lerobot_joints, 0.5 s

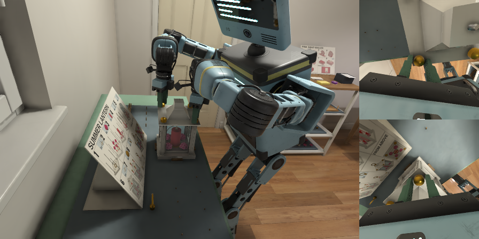R joints 126 25 -97 102 -75 87 -62, 450 -74 1076, 0 0 -100, -68 -74 0, 31. L joints 123 29 -89 123 105 -90 62, 347 78 1075, 0 0 -100, -53 -85 0, 31. Torso joints 462. Base. Camera 668 771 1514, -30 -81 -51, -95 30 8
{"right_j1.pos": 126.4, "right_j2.pos": 25.0, "right_j3.pos": -96.6, "right_j4.pos": 102.0, "right_j5.pos": -75.0, "right_j6.pos": 87.3, "right_j7.pos": -61.5, "right_grip.pos": 28, "left_j1.pos": 123.3, "left_j2.pos": 29.0, "left_j3.pos": -88.7, "left_j4.pos": 123.0, "left_j5.pos": 104.6, "left_j6.pos": -90.0, "left_j7.pos": 61.9, "left_grip.pos": 29, "t1.pos": 462.4, "forward.pos": 0.0, "left.pos": 0.0, "turn_left.pos": 0.0}

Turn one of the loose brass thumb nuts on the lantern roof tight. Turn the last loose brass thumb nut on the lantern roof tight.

{"right_j1.pos": 122.9, "right_j2.pos": 25.2, "right_j3.pos": -92.0, "right_j4.pos": 101.9, "right_j5.pos": -77.6, "right_j6.pos": 90.9, "right_j7.pos": -123.7, "right_grip.pos": 28, "left_j1.pos": 128.9, "left_j2.pos": 28.8, "left_j3.pos": -94.2, "left_j4.pos": 123.1, "left_j5.pos": 107.1, "left_j6.pos": -85.2, "left_j7.pos": 123.7, "left_grip.pos": 29, "t1.pos": 461.8, "forward.pos": 0.0, "left.pos": 0.0, "turn_left.pos": 0.0}
